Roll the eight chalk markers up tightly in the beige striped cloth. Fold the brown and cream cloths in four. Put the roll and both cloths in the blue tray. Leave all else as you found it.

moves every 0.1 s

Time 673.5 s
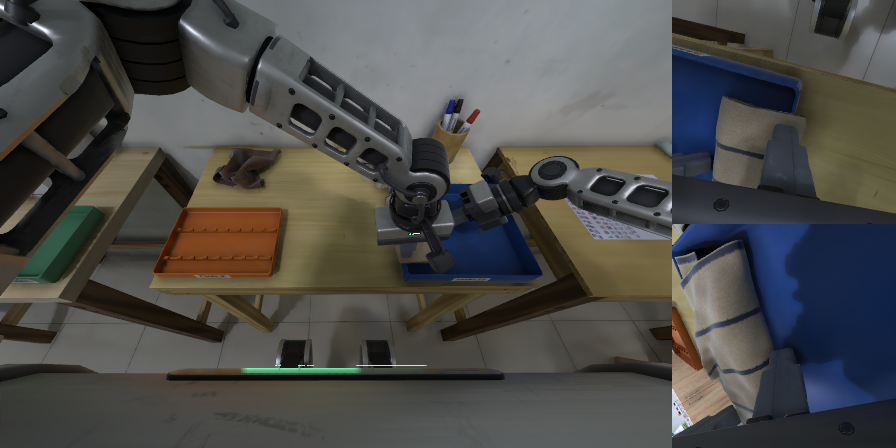C556 R557604317429570500570571500000e625539257 L536596296519598501402519499000e462508302 E500556

L495493500500500495500
L495491500500500495500
L494490501500500496500
L492489501500500495500
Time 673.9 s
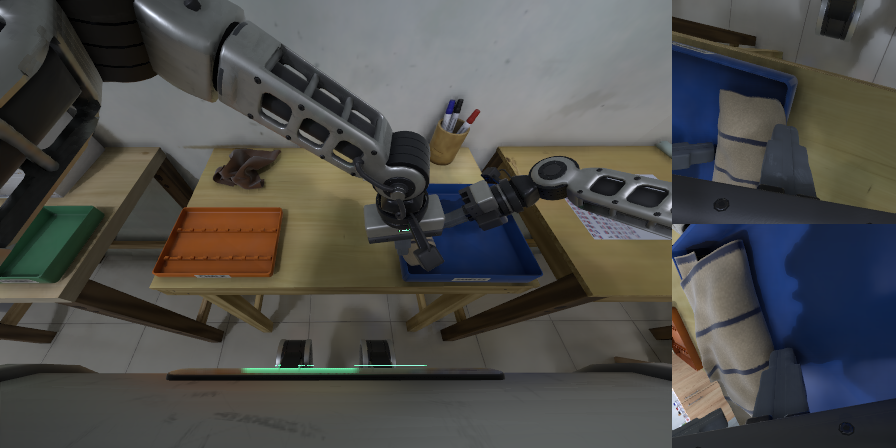C556 R557604317429571500571571500000e625539257 L533593296525597501403525499000e456506302 E500556

L490490501499500493500
L487491502499500490500
L483491505500500489500
L480491507500500489500
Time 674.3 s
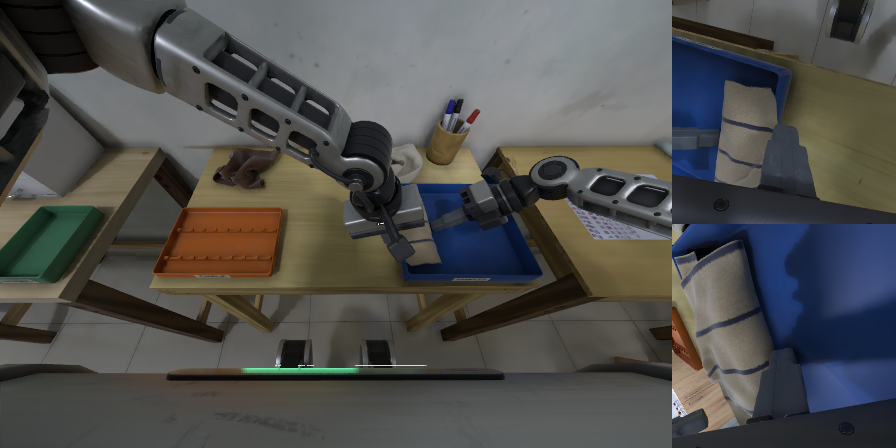C556 R557604317429571500571571500000e625539257 L528589297536593500407536499000e443504303 E500556

L477490509500500489500
L474490510500500489500
L472490511500500489500
L472491511499500490500
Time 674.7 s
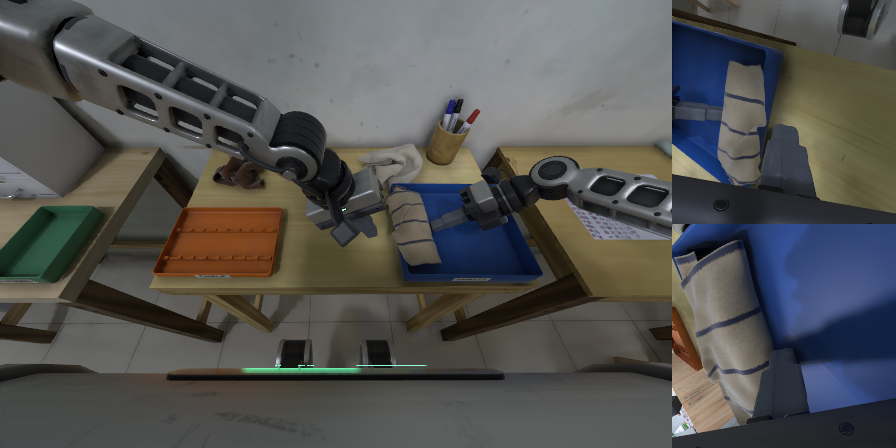C556 R557604317429571500571571500000e625539257 L518584301551586501414551499000e422507299 E500556

L482495507499500494500
L494499503
hold
hold
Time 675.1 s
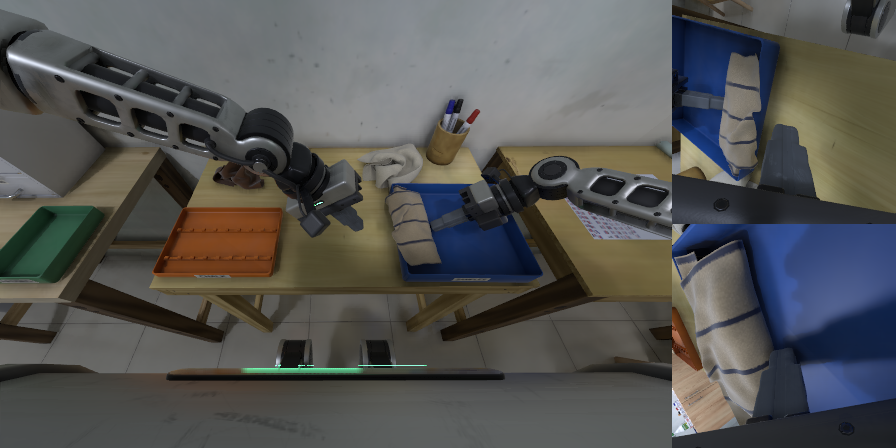C556 R557604317429571500571571500000e625539257 L512583303558582500418558499000e414509296 E500556

L500500500500500500500
R501500500
hold
hold
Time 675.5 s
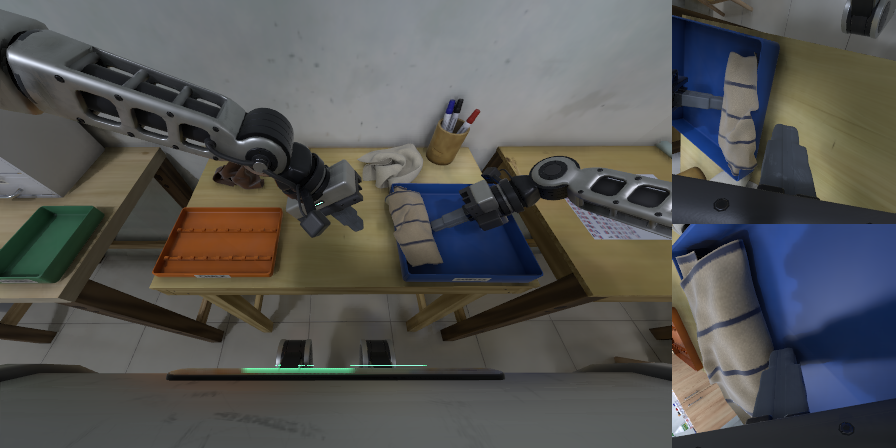C556 R557604317429571500571571500000e625539257 L512583303558582500418558499000e414509296 E500556

R501499500
R502499500
hold
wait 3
R501500500
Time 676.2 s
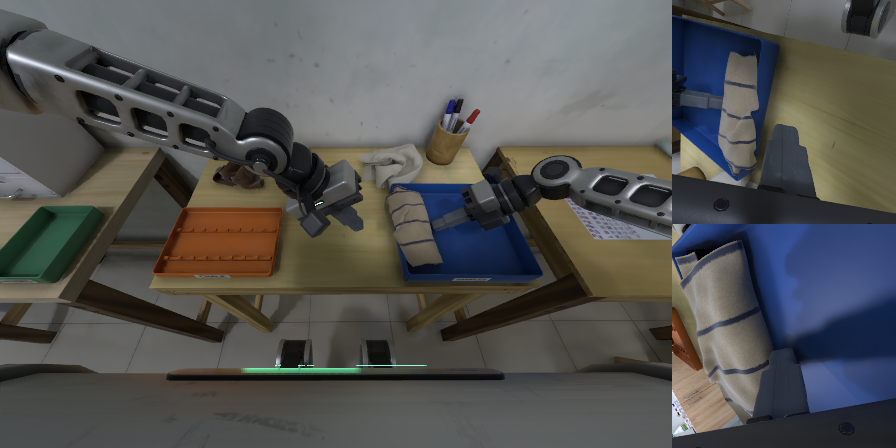C556 R558604317429571500571571500000e625538257 L512583303558582500418558499000e414509296 E500556

hold
hold
hold
R501499500
hold
